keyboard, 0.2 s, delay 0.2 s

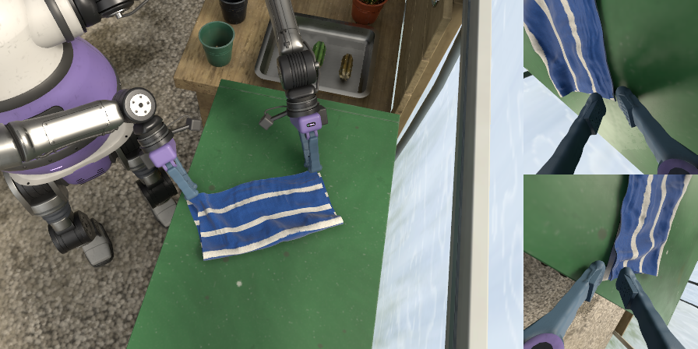R -146 858 387, 45 74 -51, 20 -64 -75, 16. L 121 860 452, 21 76 -61, -19 64 74, 16. Camera 1886, 1 90 44, 100 -1 0

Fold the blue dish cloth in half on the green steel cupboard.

R> r14 w3 i5 q1 z16 L> r13 w2 i5 j1 z17
